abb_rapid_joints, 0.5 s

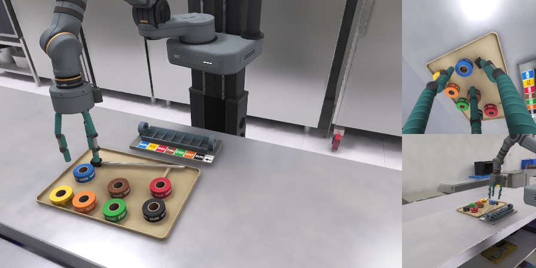R joints 41 -49 46 96 -3 35 -126, 614 -24 73, 13 7 -99, -85 -50 -14, 77. Torso joints 877. Base. Camera 991 624 592, -68 -46 -57, -54 84 -3
MoveAbsJ [40.6,-48.8,45.6,96.5,-3.3,35.1,-125.9], vmax, fine, tool0;
g_MoveTo 77.2;
Set_torso [876.5];
Set_base [0.0,0.0,0.0];

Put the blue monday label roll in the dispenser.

MoveAbsJ [42.6,-47.1,49.6,89.7,-0.3,41.1,-156.5], vmax, fine, tool0;
